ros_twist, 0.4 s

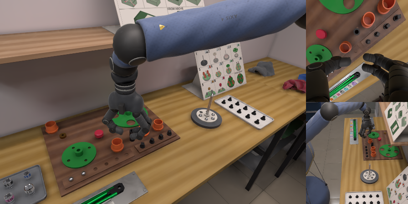R 717 147 111, -2 -1 -100, -63 -77 2, 28, tips 0 -26 159, 15 24 160, -15 24 160. Base. Camera 262 327 574, 71 -43 -55, -48 -87 6

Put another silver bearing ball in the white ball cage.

twist: {linear: {x: -0.016, y: 0.234, z: -0.059}, angular: {x: 0.01, y: 0.00, z: 0.29}}
gripper: {position: 0.028}
thumb: {thumb_x: 0.000, thumb_y: 0.000, thumb_z: 0.000}
index: {index_x: 0.000, index_y: 0.000, index_z: 0.000}
middle: {middle_x: 0.000, middle_y: 0.000, middle_z: 0.000}
cmd_vel: {linear: {x: 0.000, y: 0.000}, angular: {z: 0.000}}
